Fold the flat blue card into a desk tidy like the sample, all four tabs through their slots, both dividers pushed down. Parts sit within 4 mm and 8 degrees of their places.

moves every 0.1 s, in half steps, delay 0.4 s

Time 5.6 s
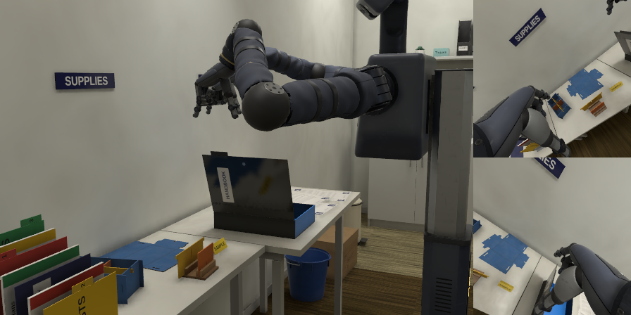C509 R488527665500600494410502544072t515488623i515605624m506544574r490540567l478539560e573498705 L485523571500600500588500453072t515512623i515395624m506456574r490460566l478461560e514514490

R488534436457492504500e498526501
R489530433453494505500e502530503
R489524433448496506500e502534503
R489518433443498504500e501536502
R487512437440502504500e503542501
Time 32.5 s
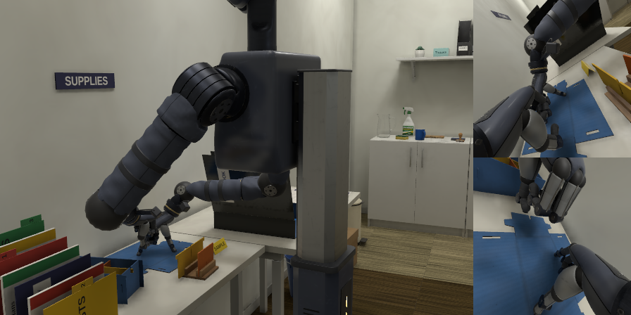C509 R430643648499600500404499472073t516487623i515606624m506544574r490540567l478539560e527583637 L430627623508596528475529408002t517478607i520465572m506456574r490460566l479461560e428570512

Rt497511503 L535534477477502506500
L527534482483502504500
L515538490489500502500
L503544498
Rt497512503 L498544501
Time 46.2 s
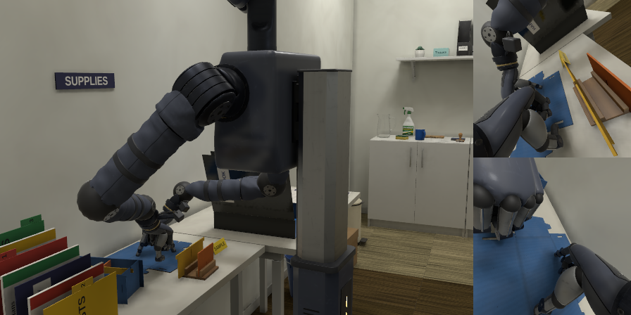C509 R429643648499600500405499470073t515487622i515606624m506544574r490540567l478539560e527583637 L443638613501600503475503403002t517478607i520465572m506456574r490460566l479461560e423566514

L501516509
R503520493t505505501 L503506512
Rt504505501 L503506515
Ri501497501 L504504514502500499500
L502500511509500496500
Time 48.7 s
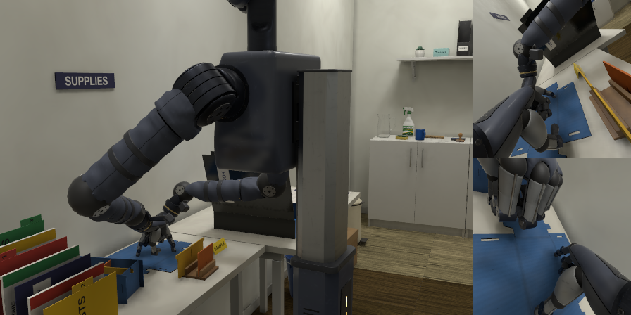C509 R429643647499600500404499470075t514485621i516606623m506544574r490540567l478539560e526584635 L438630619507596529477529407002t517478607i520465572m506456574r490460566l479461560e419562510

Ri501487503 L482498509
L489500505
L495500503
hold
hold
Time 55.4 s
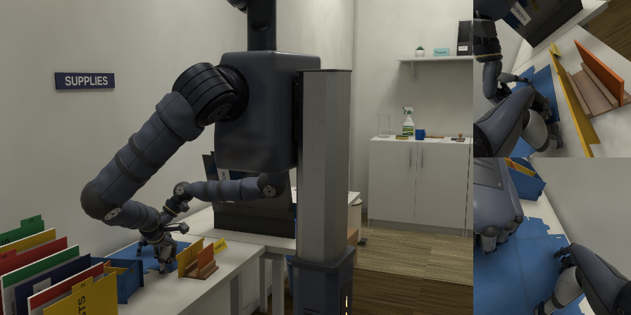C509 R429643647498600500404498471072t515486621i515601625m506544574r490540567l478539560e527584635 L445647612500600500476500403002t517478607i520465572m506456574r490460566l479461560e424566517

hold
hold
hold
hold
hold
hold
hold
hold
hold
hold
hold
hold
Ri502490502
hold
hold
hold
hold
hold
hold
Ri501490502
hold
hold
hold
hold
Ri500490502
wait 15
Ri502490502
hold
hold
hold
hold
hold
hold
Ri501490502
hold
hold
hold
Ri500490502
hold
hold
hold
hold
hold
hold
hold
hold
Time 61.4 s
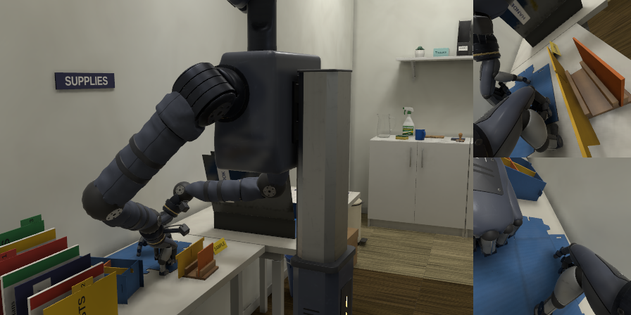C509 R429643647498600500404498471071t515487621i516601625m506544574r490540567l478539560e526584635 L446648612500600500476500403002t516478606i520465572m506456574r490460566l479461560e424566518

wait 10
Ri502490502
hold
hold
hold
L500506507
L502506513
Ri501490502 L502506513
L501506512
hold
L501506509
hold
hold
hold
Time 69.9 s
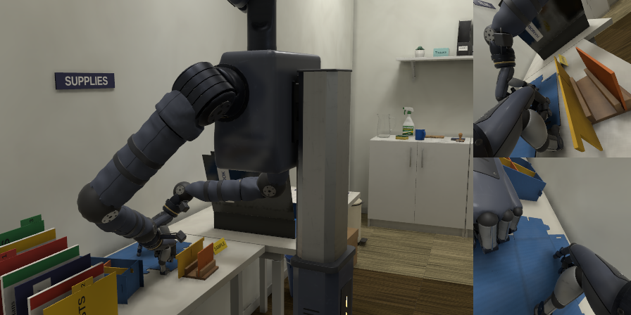C509 R429643647498600500404498471070t515487622i515600625m506544574r490540567l478539560e527584635 L446645614506597523477524406004t517480608i520465572m506456574r490460566l479461560e424566512

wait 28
L498488508506500498500
L498480508508500497500
L498484508506498498500
hold
L498496508502500499500
hold
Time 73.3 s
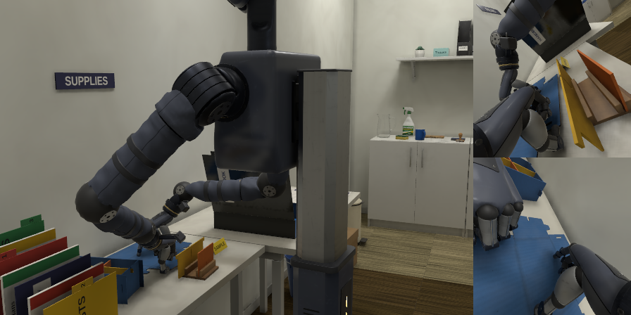C509 R429643647498600500404498471070t515487622i515600625m506544574r490540567l478539560e527584635 L446643614506596526477527407005t517480608i520465572m506456574r490460566l479461560e423566511

hold
hold
hold
hold
hold
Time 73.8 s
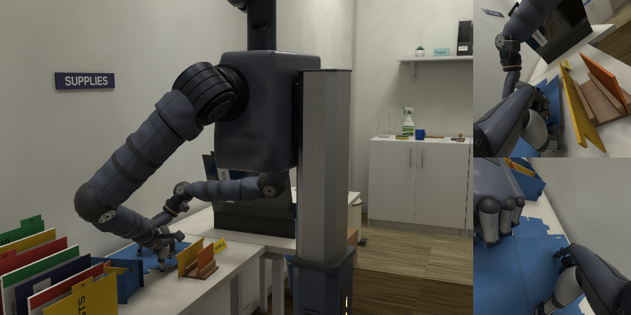C509 R429643647498600500404498471070t515487621i515600625m506544574r490540567l478539560e527584635 L446642614507596528478529407005t517481608i520465572m506456574r490460566l479461560e423566510

hold
hold
Ri500491502
hold
hold
hold
hold
hold
hold
hold
hold
hold
Ri501491502
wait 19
L498490508
L497484509
L494482509
L490484507
L490482507
L487480506
L486480507
L486482507
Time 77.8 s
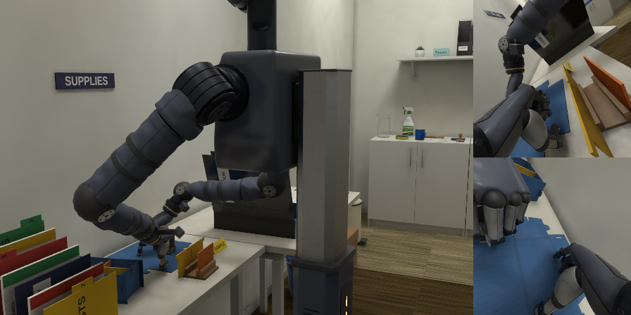C509 R429643647498600500404498471070t515487622i516600625m506544574r490540567l478539560e527584635 L445639615507596528478529407002t517478607i520465572m506456574r490460566l479461560e422565510

L484482508
L481482511
L479486512
L478488510
L478488510e478470517
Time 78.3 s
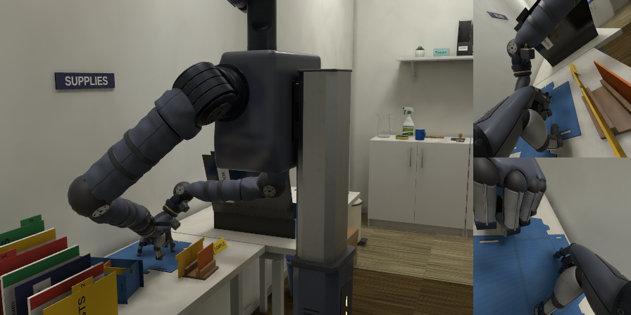C509 R429643647498600500404498471070t515487621i516600625m506544574r490540567l478539560e527584635 L443634617507596528478529407002t517478607i520465572m506456574r490460566l479461560e420562510

L477488513e478466522
L476490514e481466525
L476494514e483466526
L474496512e487472523
L476496511e492482517
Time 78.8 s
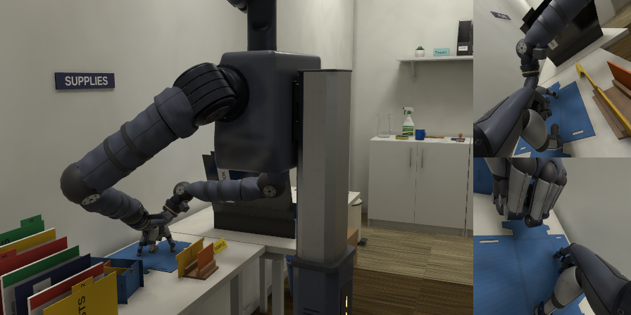C509 R429643647498600500404498471070t515487621i515600625m506544574r490540567l478539560e527584635 L437629619507596528478529407002t517478607i520465572m506456574r490460566l479461560e415556513

L484500508e497492509
Le499498503
hold
hold
hold
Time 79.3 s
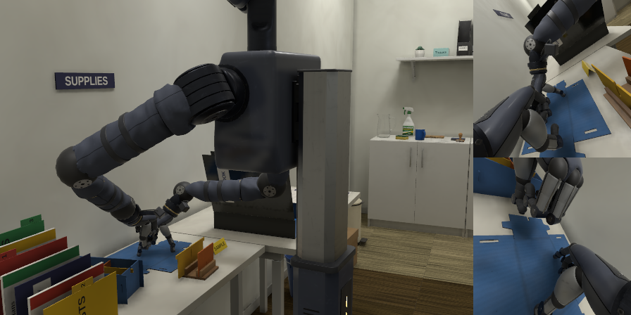C509 R429643647498600500404498471070t515487621i516600625m506544574r490540567l478539560e527584635 L431627622507596528478529407002t517478607i520465572m506456574r490460566l479461560e411548519

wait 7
Ri500491502
hold
hold
hold
Ri500492501
hold
hold
Ri500492502
Ri500491502
hold
Le508516490
Le517536479
Le526546473
Le529550476
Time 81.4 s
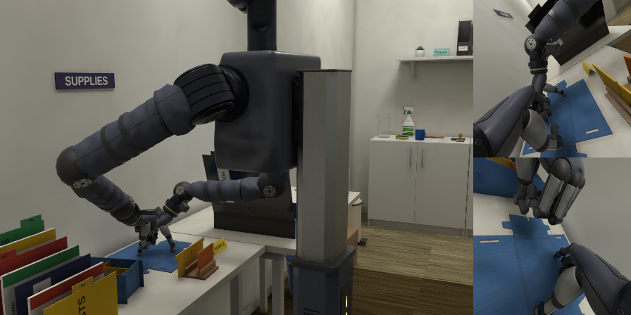C509 R429643647498600500405498470070t515487621i515600625m506544574r490540567l478539560e527584635 L431627622507596528478529407002t517478607i520465572m506456574r490460566l479461560e411548519

Ri501491502 L497502502e532548479
Le536548481
Le538548484
Le540546488
Le545544492
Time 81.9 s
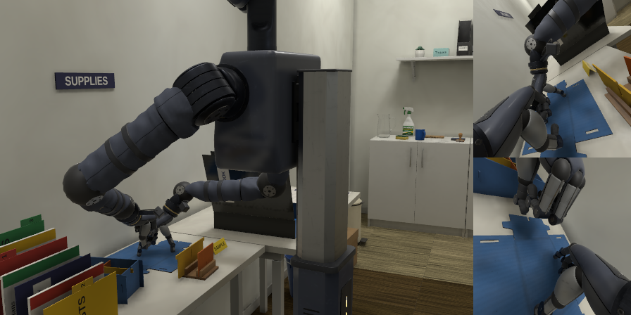C509 R429643647498600500405498470070t515487621i515600625m506544574r490540567l478539560e527584635 L431627622507596528478529407002t517478607i520465572m506456574r490460566l479461560e416557514

Le547542495
Le549540498
Le552540502
Le542530506
hold
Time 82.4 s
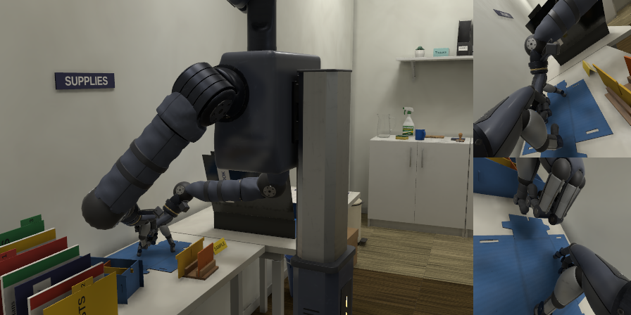C509 R429643647498600500404498471070t515487621i515600625m506544574r490540567l478539560e527584635 L431627622507596528478529407002t517478607i520465572m506456574r490460566l479461560e426569511

hold
hold
hold
hold
R508526497 L508510494494500502500
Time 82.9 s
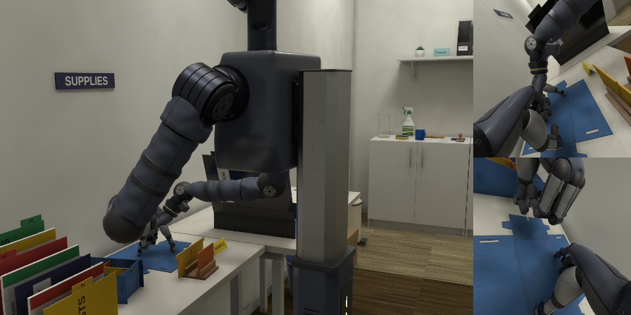C509 R429643647498600500404498471070t515487621i515600625m506544574r490540567l478539560e527584635 L431627622507596528478529407002t517478607i520465572m506456574r490460566l479461560e437578511

R508528497 L520518487488500503500
R508530497 L533528478481500503500
R508534497 L541536475474500505500
L543538474473500506500
L538536477474500505500
L529534483481500503500
L519534489488500503500
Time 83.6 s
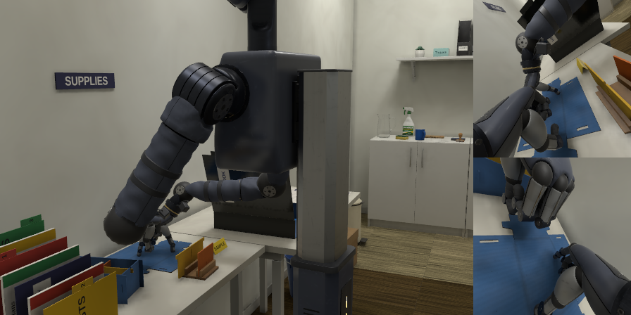C509 R429643647498600500404498471070t515487621i515600625m506544574r490540567l478539560e526584635 L435630619505598520477521405002t517478607i520465572m506456574r490460566l479461560e438578510

L508542494494500502500
L500548500
L497540502
L496528505
L499516510
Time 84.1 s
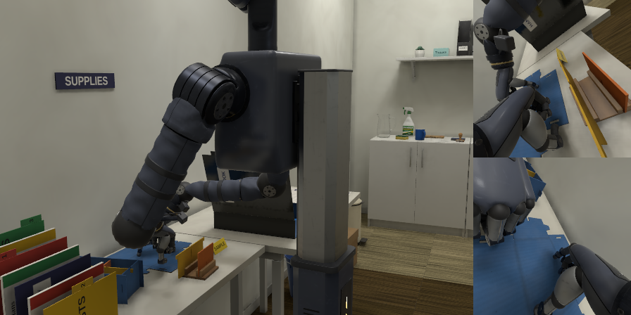C509 R429643647497600500404498471070t515486621i516599625m506544574r490540567l478539560e526584635 L445639612500600501477501403002t517478607i520465572m506456574r490460566l479461560e442581511

L503508515
L503506515
L503506512
hold
hold
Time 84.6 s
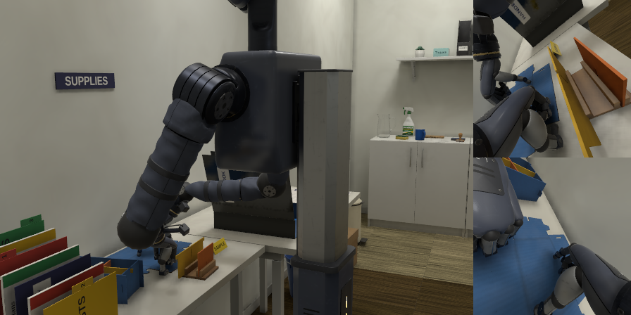C509 R429643647497600500404498471070t515486621i515599625m506544574r490540567l478539560e526584635 L445648612500600500477500403002t517478606i520465572m506456574r490460566l479461560e444582513

L500502507509500496500
L500498507520500494500
L500494507524500493500
L499490506526500492500
L500486507526500492500
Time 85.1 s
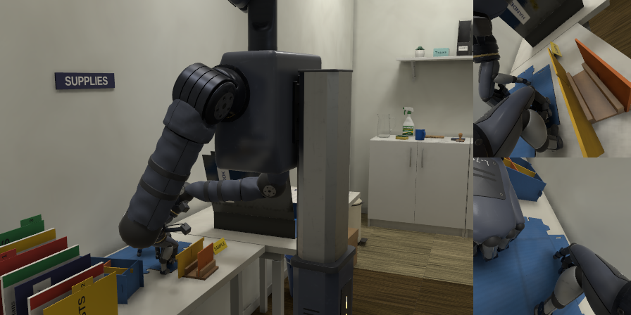C509 R429643647497600500404497471070t515486621i515599625m506544574r490540567l478539560e526584635 L446648614499600500477500403003t516479607i520465572m506456574r490460566l479461560e445582515

L498484508524500493500
L498484511518498495500
L499486513512498497500
L499486513512500497500
L499486513509500496500
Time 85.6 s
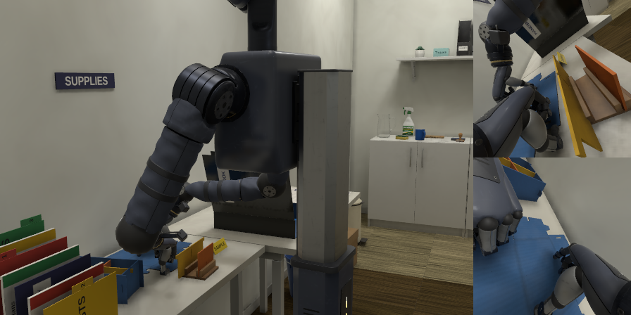C509 R429643647497600500404497471070t515486621i515599626m506544574r490540567l478539560e526584635 L446645614505598520477521405004t516480608i520465572m506456574r490460566l479461560e445582507

Ri500492501 L497486514506500498500
L497484514
hold
hold
Ri501492502
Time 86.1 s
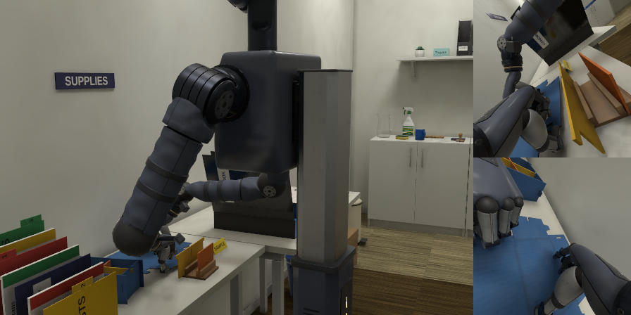C509 R429643647497600500404497470070t515486621i515599626m506544574r490540567l478539560e526584635 L446642615508595532478533408005t517481609i520465572m506456574r490460566l479461560e444582503

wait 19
L497492514
L498488516
L497486517
L496486515
Rt505506502 L494484516
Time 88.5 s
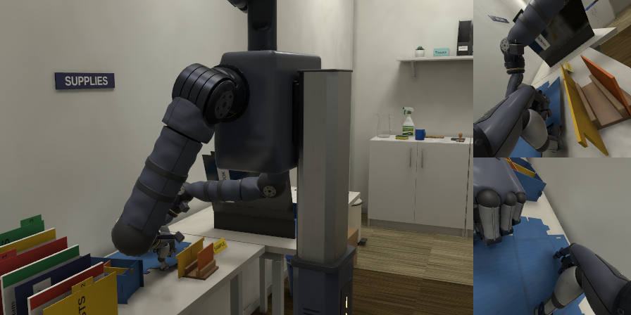C509 R429643647497600500404497470071t514486621i515599625m506544574r490540567l478539560e526584635 L446640615507594533478534408006t517481609i520465572m506456574r490460566l479461560e444582503

L494486516
L494486516
L494486516
hold
L497492514
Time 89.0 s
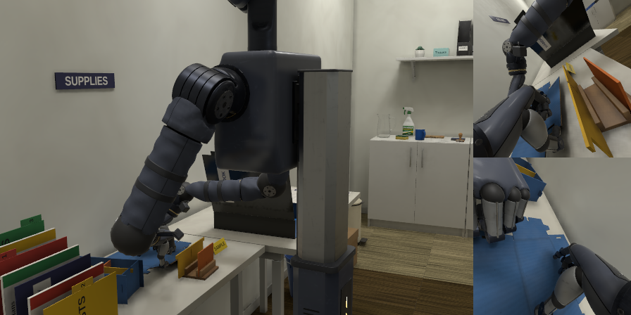C509 R429643647497600500405497470071t514486621i515599625m506544574r490540567l478539560e526584635 L445638615508594532478533408006t518482609i520465572m506456574r490460566l479461560e443581503

Rt505506501
hold
hold
hold
hold
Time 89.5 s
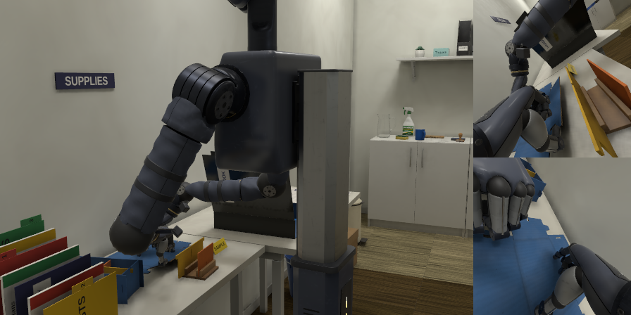C509 R429643647497600500405497470070t514486622i515598626m506544574r490540567l478539560e526584635 L445637616508594533478533408006t518482609i520465572m506456574r490460566l479461560e443581503

hold
hold
hold
hold
hold
Ri501493501
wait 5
L494490513
L491484516
L488482518
L486480519
L483480518499498498500
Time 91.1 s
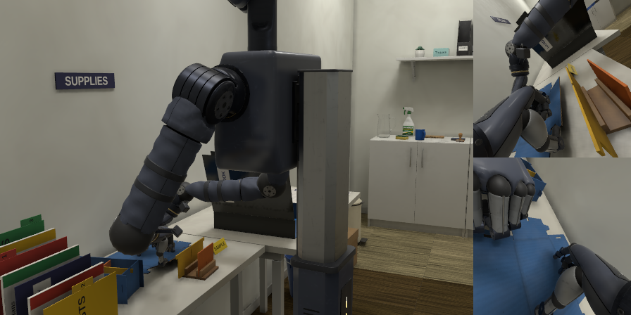C509 R429643647497600500404497470071t514486621i515599625m506544574r490540567l478539560e526584635 L445637616508594533478533408006t518482609i520465572m506456574r490460566l479461560e443581503

Ri501492502 L481488511
L479488509497500499500
L479488509
L479490512497500499500
L479492512496500501500
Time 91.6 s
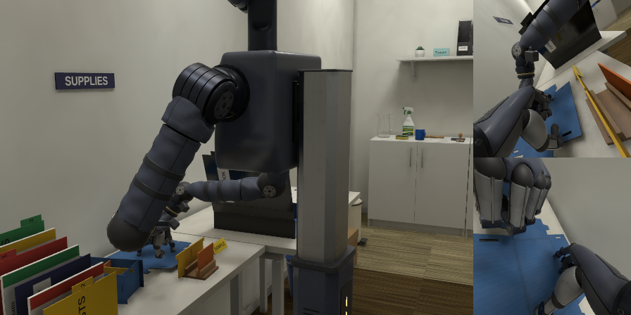C509 R429643647497600500404497471071t514486621i516599625m506544574r490540567l478539560e526584635 L442632618508594533478534408003t517478607i520465572m506456574r490460566l479461560e441580505

L478492510
L478496510
L476496511498500501500
L477498513496500501500
L479500512
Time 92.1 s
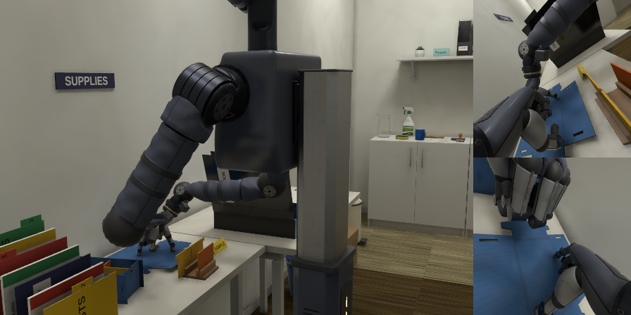C509 R429643647497600500404497471070t514486621i516599625m506544574r490540567l478539560e526584635 L437628621507595530478531408002t517478607i520465572m506456574r490460566l479461560e438578507

L482500509
L487502506
hold
Ri500492501
hold
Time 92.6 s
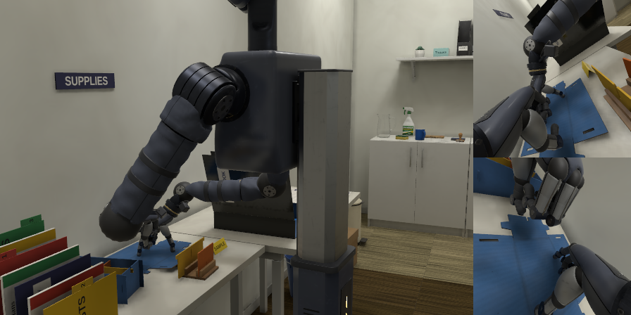C509 R429643647497600500404497471070t514486621i516599625m506544574r490540567l478539560e526584635 L432627623507596528478529407002t517478607i520465572m506456574r490460566l479461560e435576511

hold
Ri500492502
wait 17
L510508493494500502500
L524516482485500503500
L536524471476500504500
L544528466470498506500
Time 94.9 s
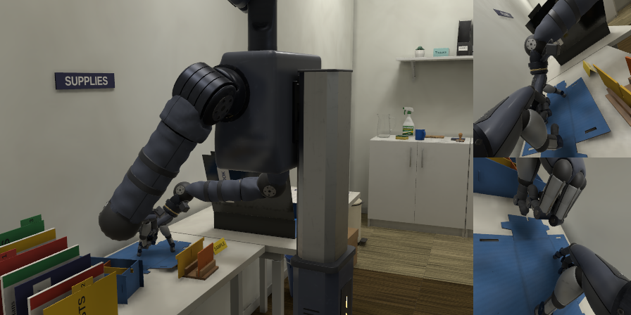C509 R429643647497600500405497470070t514486621i515599625m506544574r490540567l478539560e526584635 L431627623507596528478529407002t517478607i520465572m506456574r490460566l479461560e435576511

L545526467473498506500
L537524473477498506500
L524532482483500504500
L511540495491500501500
L504552502
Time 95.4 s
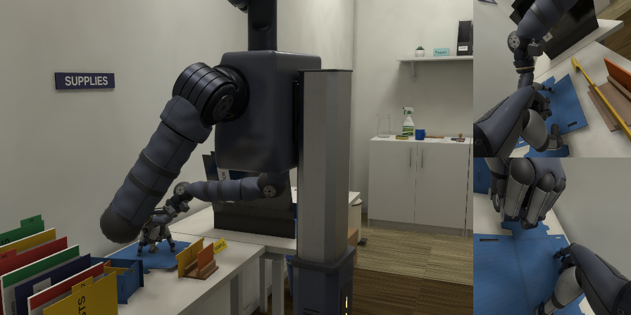C509 R429643647497600500405497470070t514486621i515599625m506544574r490540567l478539560e526584635 L439631616503599513478513403002t517478607i520465572m506456574r490460566l479461560e437577509

L501558504497500499500
L499550506
L497534507
L499518510
L503506515
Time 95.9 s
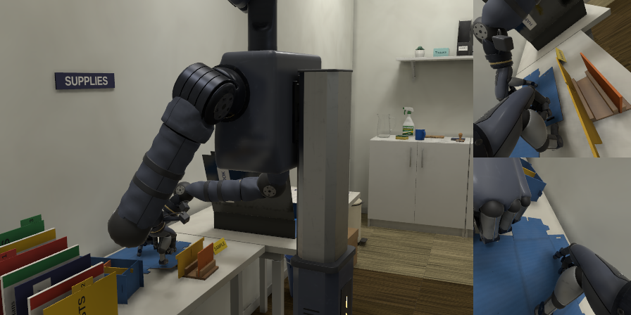C509 R429643647497600500405497470070t514486621i515599625m506544574r490540567l478539560e526584635 L445639611500600501478501402002t517478607i520465572m506456574r490460566l479461560e440580510

L504506517
L502506513
hold
L499504506502500499500
L499498506512500497500
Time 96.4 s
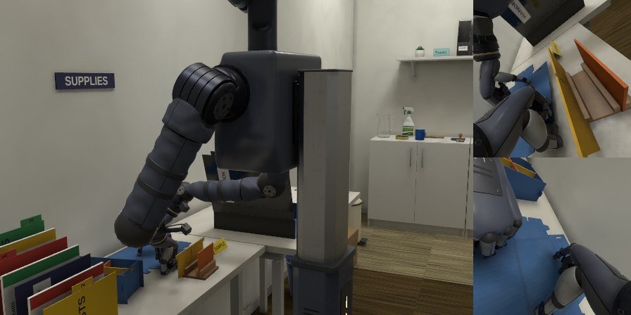C509 R429643647497600500405497470070t514486621i515599625m506544574r490540567l478539560e526584635 L447648613500600500478500402002t516478606i520465572m506456574r490460566l479461560e443581514

L499490506523500494500
L498486504529500493500
L495486503531500492500
L493486504529500493500
L493484504527500494500
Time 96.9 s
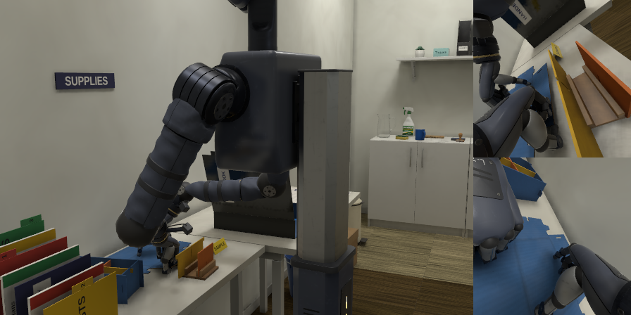C509 R429643647497600500405497470070t514486621i515599625m506544574r490540567l478539560e526584635 L447647614500600501478501402003t516478606i520465572m506456574r490460566l479461560e443581513

L493482507518500495500
L491484508508500497500
L491484508
L489482509
L488482511
